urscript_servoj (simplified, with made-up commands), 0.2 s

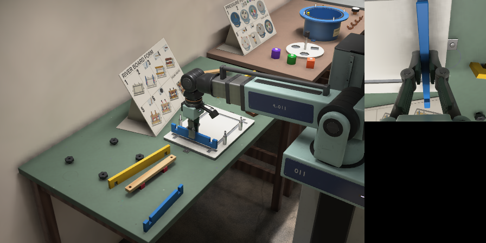R joints 93 83 42 42 0 -84 -3, 26 -540 55, 0 0 -100, 100 1 0, 11. Torso joints 655. Base. Camera 1165 264 994, -67 -51 -54, -59 80 -1
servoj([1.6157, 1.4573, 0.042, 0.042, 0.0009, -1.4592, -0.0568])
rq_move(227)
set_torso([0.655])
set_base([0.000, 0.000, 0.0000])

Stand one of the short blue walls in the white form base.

servoj([1.6148, 1.4492, 0.043, 0.043, -0.0033, -1.4589, -0.0552])
rq_move(254)
